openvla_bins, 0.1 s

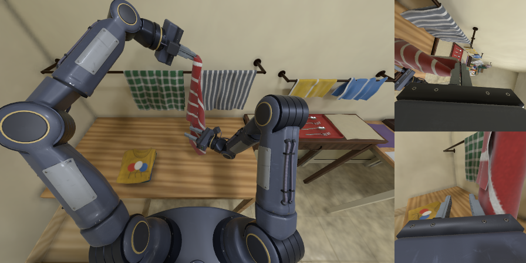R -41 1 684, -87 -38 33, 50 -66 57, 39. L -21 -280 486, 75 1 66, 48 -70 -54, 2. Base. Head 0 49. Camera 1597, 0 -66 -75

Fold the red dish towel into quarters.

126 127 129 128 128 128 91 128 128 128 128 128 128 2 128 128 128 128 128
